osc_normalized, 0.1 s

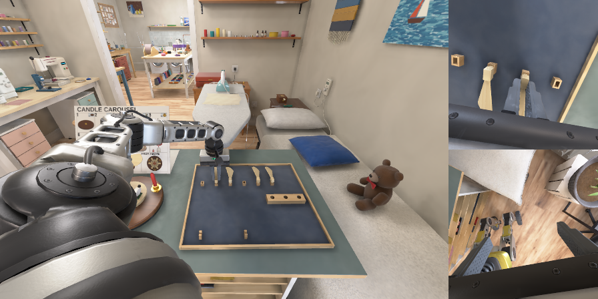R 300 -320 454, 0 0 -100, 0 -100 0, 110. L 419 503 39, -1 -6 -100, -77 63 -3, 11. Base. Head 50 34. Camera 97 68 539, 53 63 -56, 77 -64 0

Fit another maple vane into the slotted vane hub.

[0.000, 0.000, 0.000, 0.000, 0.000, 0.000, -1.00, -0.014, 0.003, 0.062, 0.000, 0.000, 0.000, 1.00, 0.000, 0.000, 0.000, 0.000, 0.000]
